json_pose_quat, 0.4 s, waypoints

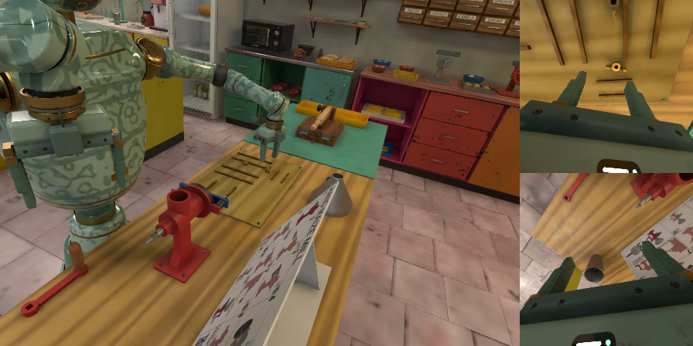R 410 -287 340, 0 0 -100, 50 87 0, 110. L 437 452 80, 0 -8 -100, 32 95 -7, 63. Base. Camera 799 -523 622, -32 80 -51, 90 43 10
{"right": {"position": [0.410, -0.287, 0.340], "rotation": [0.001, 0.259, 0.966, 0.000], "gripper": 0.110}, "left": {"position": [0.437, 0.452, 0.080], "rotation": [0.007, 0.160, 0.986, -0.038], "gripper": 0.063}, "base": [0.000, 0.000, 0.000]}

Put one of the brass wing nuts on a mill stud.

{"right": {"position": [0.409, -0.287, 0.340]}, "left": {"position": [0.437, 0.468, 0.078], "rotation": [0.003, 0.105, 0.994, -0.005]}}
